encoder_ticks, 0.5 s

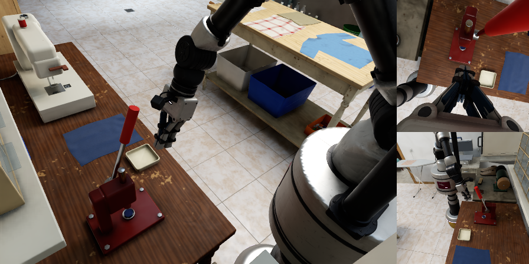R joints -30 36 112 38 27 -93, 411 307 266, 0 32 -95, 100 0 0, 0. Torso joints 221. Camera -9 581 785, 53 -50 -69, -61 -78 10
1701,2462,3322,2479,2353,994,0,221

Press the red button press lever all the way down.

1680,2342,3186,2206,2601,1297,0,221
